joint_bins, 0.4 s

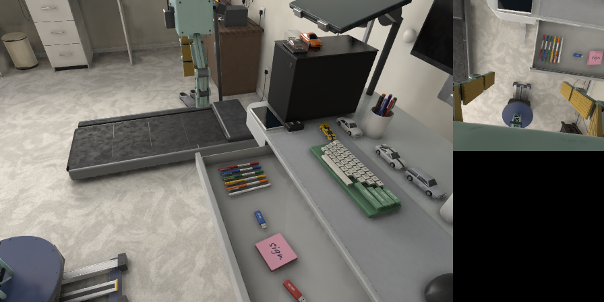R joints 4 39 89 0 52 -4, 869 -53 1062, 0 0 -100, 0 -100 0, 176. Torso joints 143. Base. Camera 748 -739 1421, 23 73 -64, 96 -29 2

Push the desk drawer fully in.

128 128 128 128 128 128 255 128 108 128 128
